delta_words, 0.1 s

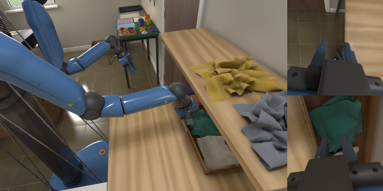R 194 589 501, 43 89 14, 88 -45 18, 30. L -102 525 872, 47 88 -1, -3 0 -100, 36. Base. Camera 668, -5 65 76, 100 8 0

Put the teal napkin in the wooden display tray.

R left 3 up 8 away 2 tipaway 4 cw 6 tipright 1 B500500500
